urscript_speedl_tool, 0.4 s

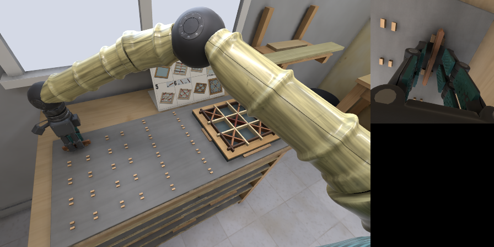R -391 582 420, 0 100 0, -44 0 90, 28. Base. Camera 621, 6 72 69, 100 -8 0

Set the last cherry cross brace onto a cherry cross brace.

speedl(in_tool([0.000, 0.000, 0.000, 0.00, 0.00, 0.00]), a=5)
rq_move(254)
set_base([0.000, 0.000, 0.000])
